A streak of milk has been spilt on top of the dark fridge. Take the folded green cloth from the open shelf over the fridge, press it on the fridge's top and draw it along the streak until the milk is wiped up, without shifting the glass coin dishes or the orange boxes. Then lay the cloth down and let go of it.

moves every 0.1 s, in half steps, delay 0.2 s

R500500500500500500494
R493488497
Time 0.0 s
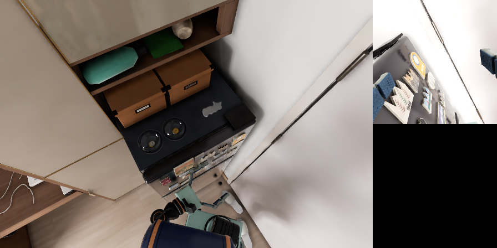C565 R529723292582507557555522419138e499708169

R482470491500496500489
R468450489503494499500
R453432489503490499494
R439424497501488498500e518488499
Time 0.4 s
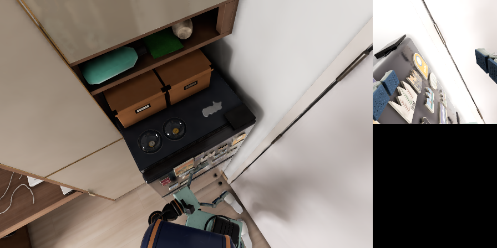C565 R527718291580507559557522420127e502707168

R431420504499486497494e508482507
R426422513499484497500
R422426518497482497493
R422428516497482497500
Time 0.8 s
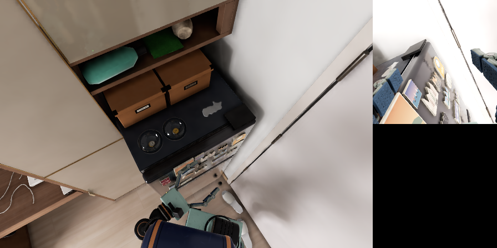C565 R511700291573506568565521427116e506702169

R420426515498482499494
R423426514498480499500
R424424512498478499494e501472524
R426420507498478499500
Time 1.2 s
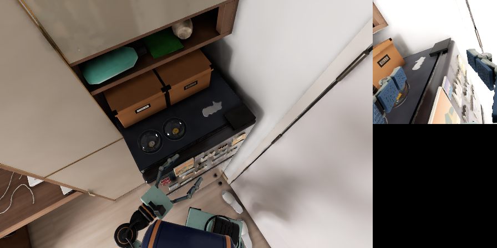C565 R496686293565508576573519435106e506696174

R426418500500476500493
R430416497500474500500
R434412492500474500500
R437412490501476503500
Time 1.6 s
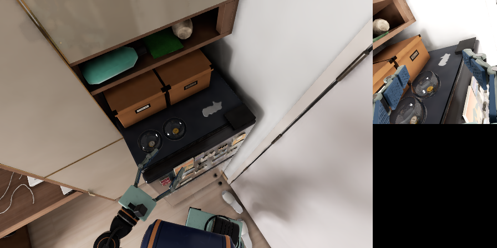C565 R479668294551510585583518448094e507689180

R443410487501474503500
R454406481500474504500
R471402475500474506500
R493400475498474506500
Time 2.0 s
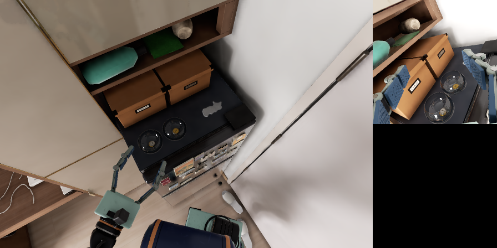C565 R467649291534512593591519464094e510681187

R519400475495474507500
R548412477493474508500
R569428479490474509500
R584446478489474511500
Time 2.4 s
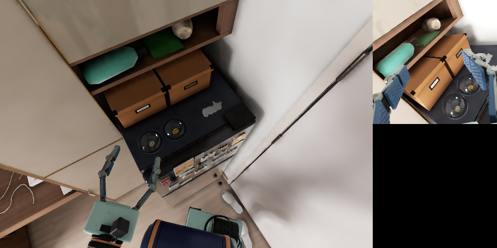C565 R467627285515517597595523481094e518674195

R594460482487474510500
R600472493487474510500
R599478510485474511500
R594484534483476510500
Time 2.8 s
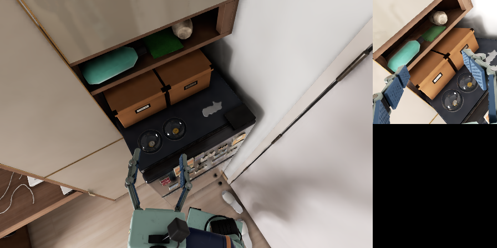C565 R486616281493526596596529499094e538669199

R584488558481476510500
R573494575482478508500
R565496585484482508500
R556498590484486508500
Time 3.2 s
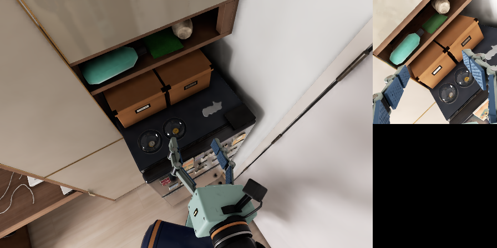C565 R508613293469539587591538515094e556666211

R552502595484490507500
R542506597488494504500
R532506595490498503500
R517510596492504499500
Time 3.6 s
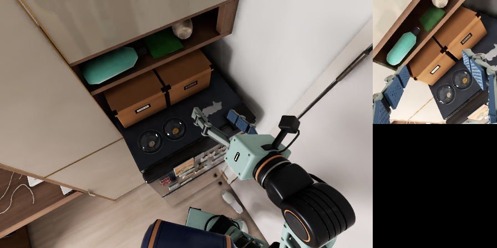C565 R518613310460546579588544519094e557663223

R492514598494510493500
R467520597497512486500
R450524592501508481500
R445528588504504480500
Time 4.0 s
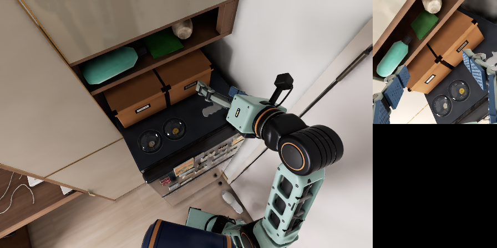C565 R518616331462552577589543514094e548660240

R446532586506500481500
R442536584508498481500
R443538582510496480500
R447536571511494483500
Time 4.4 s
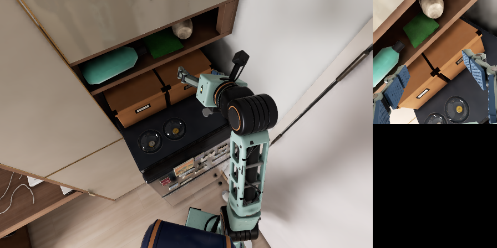C565 R506623350471555578595529514094e534660250

R463530554510494487500
R473522541508494490500
R477520536508494490500
R477522536506494491500e504502506
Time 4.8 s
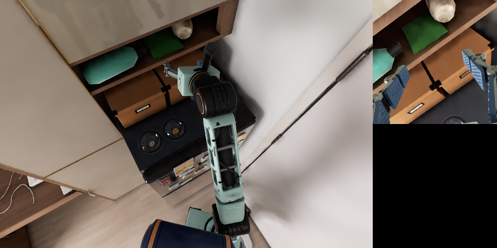C565 R495630364475553581597516519094e528660252

R484518528505494493500e512500507
R494510519506496496500e516500502
R491506511505496498500e515500500
R489508511503496497500e514498502
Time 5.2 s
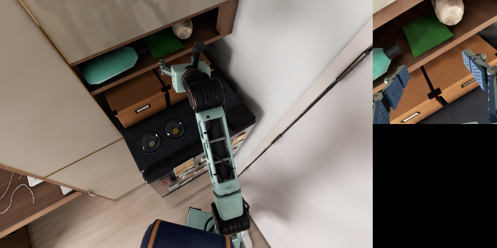C565 R491635371475551582597510524094e528661254

R489510515503496497500e514498503
R491510516503496497500e513500505
R490510513503494497500e515500506
R488510513503494497500e515500506
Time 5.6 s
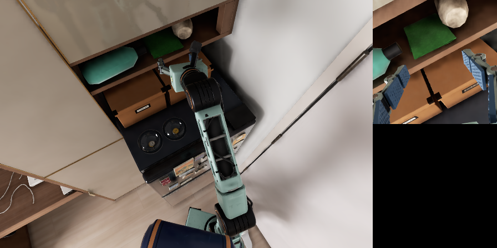C565 R489637374474549583596506527094e532661255

R490508513503496497500e514502508
R489510515503494497500e518502509
R489510517506492496500e523502512
R492508519506492496500e528504511
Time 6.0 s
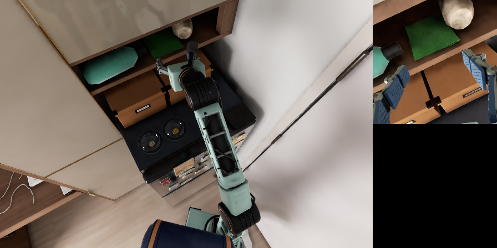C565 R487639377472548583595503531094e535661257

R494504510505494498500e520502508
R495500502
hold
hold
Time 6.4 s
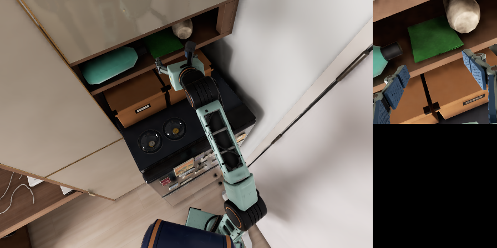C565 R486640380469546584594500534094e539661259

hold
R497508514
R490516530
R484520550
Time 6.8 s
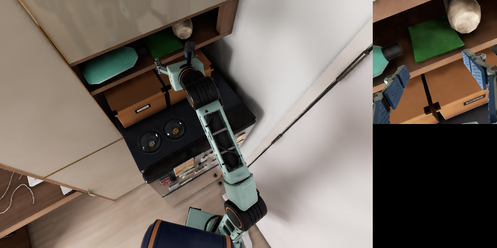C565 R486640380469545584594500535094e540661259

R480520559
R479520563
R479520563
R480520559
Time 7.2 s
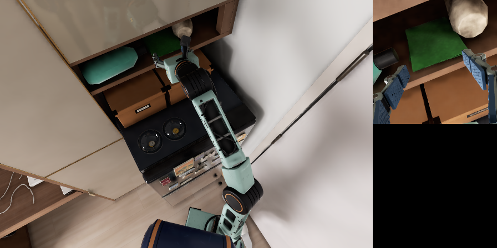C565 R482644390469546583594500535094e540664270

R481520557
R484518545
R489518532
R495514517
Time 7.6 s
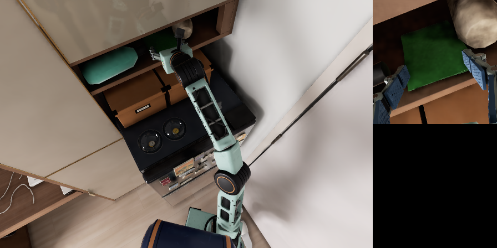C565 R478649403469546583594500535094e535671284

R498510506
R500510500
R500512500
hold
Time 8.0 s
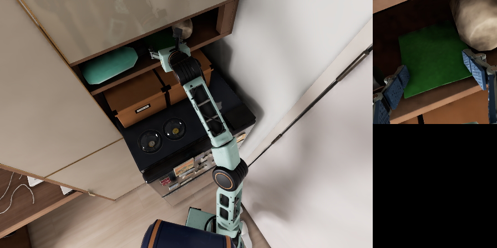C565 R477651406469545584594500534094e533672287

R500512500
hold
R499512502
hold
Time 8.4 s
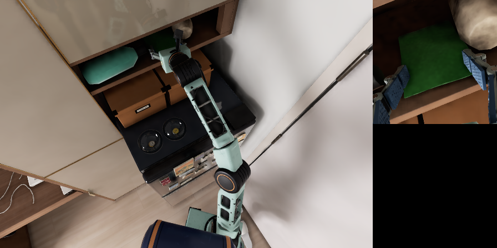C565 R477651406469544584594501534094e535671285

hold
R499512502497500497490
R499512502497500497490
R500514500498500499490
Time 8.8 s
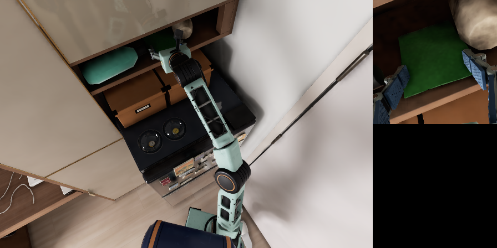C565 R477651406469544584594501534093e535671285

R504514502499500497490
R504514502497500497490
R501514503495500496490
R502514505497500497490
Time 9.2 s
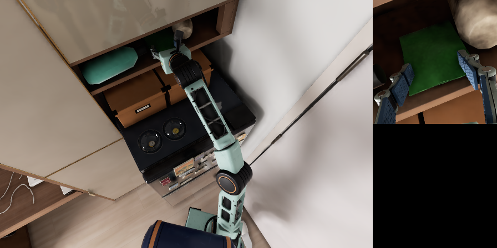C565 R477651405469543584594501534076e536671284

R505516504497500497490
R505516504497500497490
R503516503497500497490
R503516503497500497490
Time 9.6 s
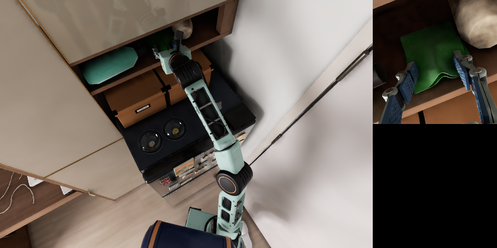C565 R477651404468544584594501535060e536670284

R505514504495500496490
R505514504495500496490
R503514503497500497490
R504514502497502497490
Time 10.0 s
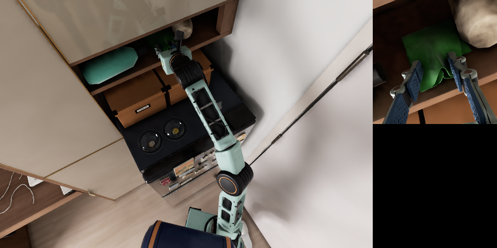C565 R478651404468544584594501535044e536670283

R503514503497502497490
R503514503497500497490
R503514503497500497490
R501514503496500498490
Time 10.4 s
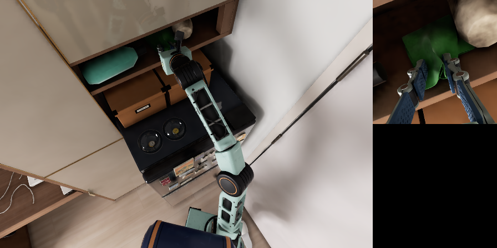C565 R478651404469544584594501535028e537670283

R497514503496500498490
R498512504496500498491
R500512504496500498493
hold
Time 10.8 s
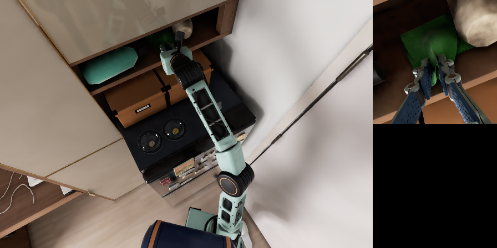C565 R478651404469544584594501534011e537670282

hold
R505492493
R512482481
R521470465498500499490
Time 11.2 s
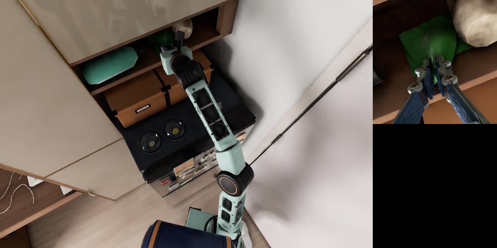C565 R478651404469545584594501534006e537670283

R533466451
R547470437499500497500
R557482428497500497500
R555490434496500498500e536478428
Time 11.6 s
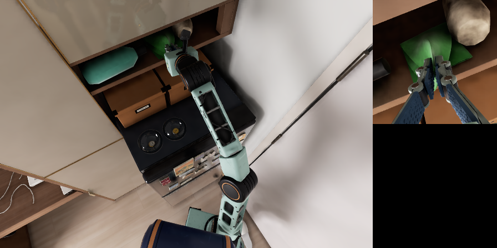C565 R484645395469546584594501534005e538668278

R548496446496500498500e540490454
R548500457494500498500e544496466
R560502458494500498500e553500472
R576506456493500497500e566506477
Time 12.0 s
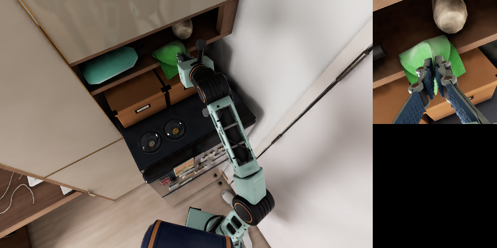C565 R495643383470547583594499534005e546663262

R592510460490500498500e575514485
R599514465490500498500e578520495
R598516467491502496500e577526501
R600516467491502496500e573530506
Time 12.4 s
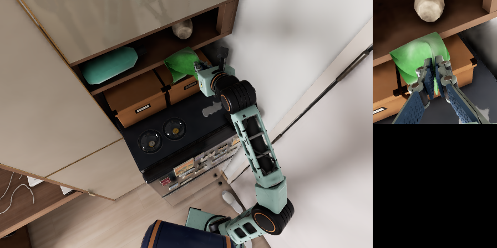C565 R512644374471552580594500534005e559664257

R598522471490502498500e570532509
R597532475488502497500e570538509
R580554483490502498500e567536499
R562578495491502496500e563536484
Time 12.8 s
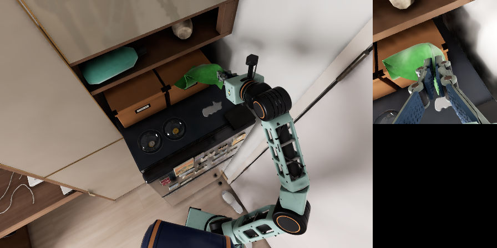C565 R532649367473557577594499533005e576670257

R546592504493502497500e556534480
R537596509492504499500e551534482
R530594510494504500500e544532483
R523590512494502498500
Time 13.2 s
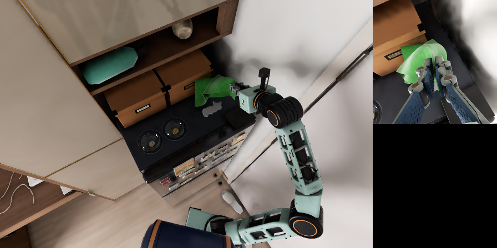C565 R546668366476563574595499531005e592680253

R513582516496502498500
R502572522498504499500
R496568526498504499500
R491564527498504499500
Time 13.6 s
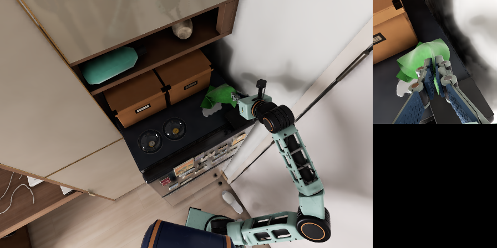C565 R549684369477565573595499530005e598684251

R489564528500504500500
R488562530500506500500
R489554526
R491542518500502500500
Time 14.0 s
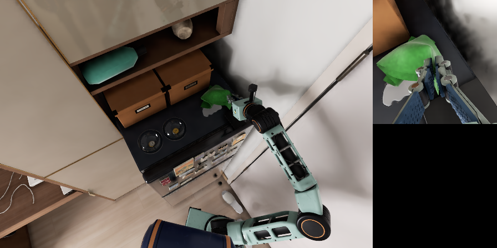C565 R547698376480565573596499527005e599685252

R496524509
R500512504
hold
hold
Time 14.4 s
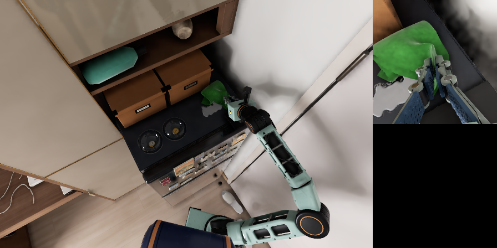C565 R545706379481565574597499525005e599685253

hold
R500502500
R500504500
R500506500
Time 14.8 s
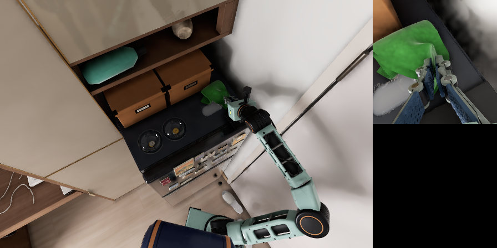C565 R545706379481565574597499525005e599685254

hold
R502506501
hold
R500506500
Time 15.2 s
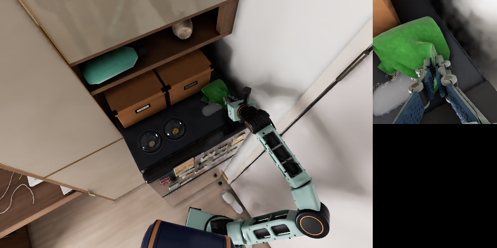C565 R545706379481565574597499525005e599685254

hold
hold
hold
hold
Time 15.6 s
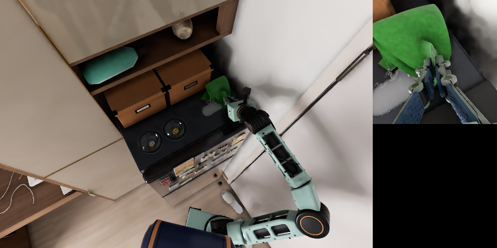C565 R545707379481565574597499525005e599685253

R500504500
R500506500
hold
R502508501
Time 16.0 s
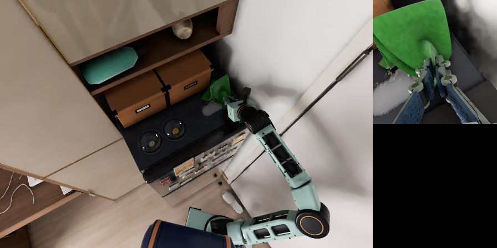C565 R545707379481565574597499525005e599685253

hold
hold
R492508493
R483508484
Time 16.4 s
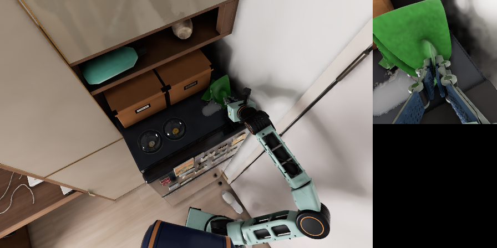C565 R545707379481564574597499525005e599686253

R472508478
R469508476
R467508476
R465508475
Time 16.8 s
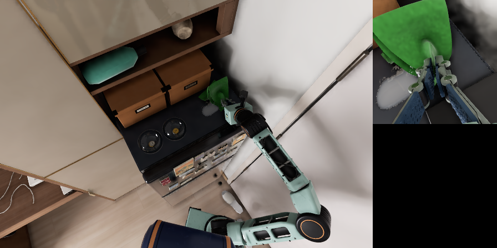C565 R541707376482564575597499525005e598684251

R465508475
R464508477
R462508478
R462508478
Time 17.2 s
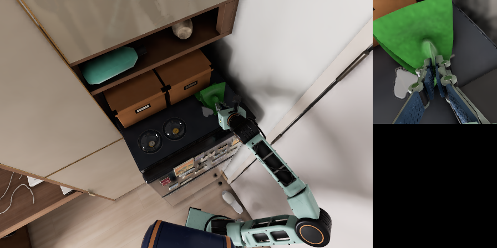C565 R534707370482564574597499525005e596682248

R463508479
R463508479
R462508478
R463508479
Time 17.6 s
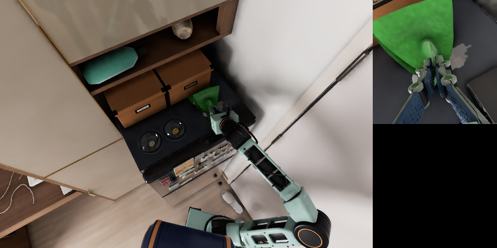C565 R527707366482564574597499525005e593680246

R463508479
R463508479
R462508478
R463508479
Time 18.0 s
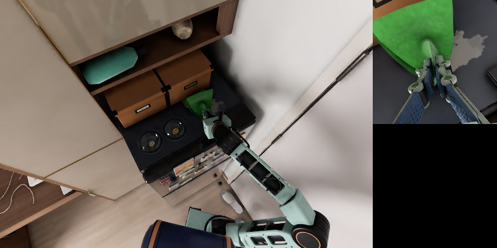C565 R519707361481564574597499525005e591677245

R469508481
R477508486
R488508493
hold
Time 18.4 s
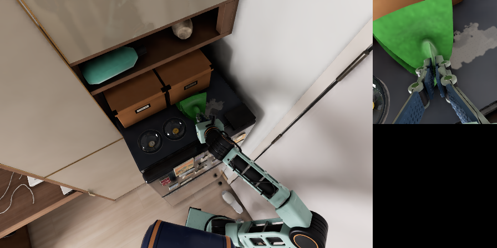C565 R512707357481564574597499525005e588675244

hold
hold
R498508510
R500508522
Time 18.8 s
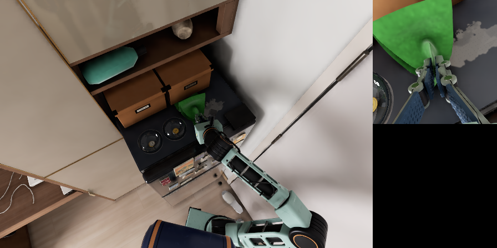C565 R512707356481564574597499525005e587675244

R503508536498502499500e481488514
R508508544e479488515
R515508543e489494517
R526508541e500502517
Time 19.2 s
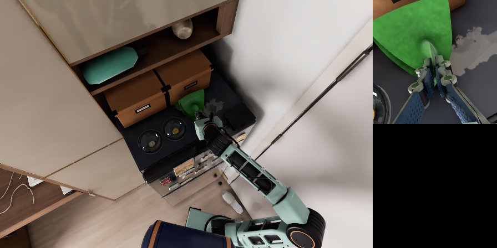C565 R512707361481565574597499525005e585674246

R536510534e507506514
R540510529e513510510
R541510526e514510508
R543510526e514510508
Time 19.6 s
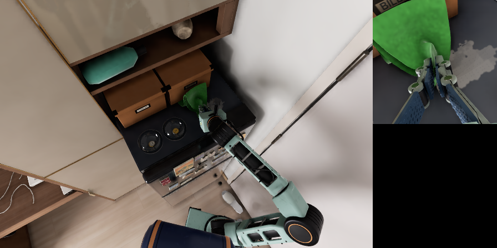C565 R517707369481564574597500525005e585674250

R545510527
R543510526
R543510526
R543510526
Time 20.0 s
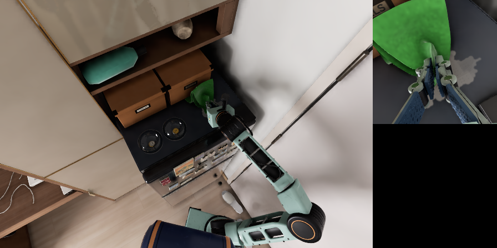C565 R525707374481564574597500525005e589676251

R544510524
R542510524
R535510521
R526510517
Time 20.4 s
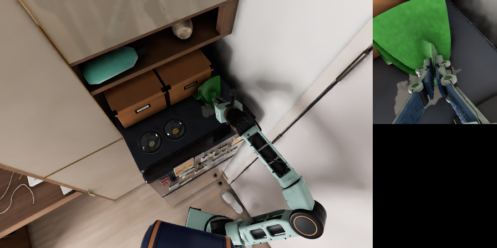C565 R533707379481564574597500525005e592679254

hold
R509510506
hold
hold
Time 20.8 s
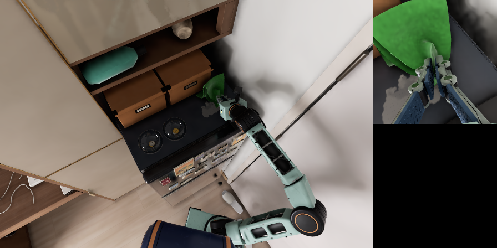C565 R537707381481564574597499525005e594681255

hold
R506508491
R508506481498500499510
R509506473498500499504
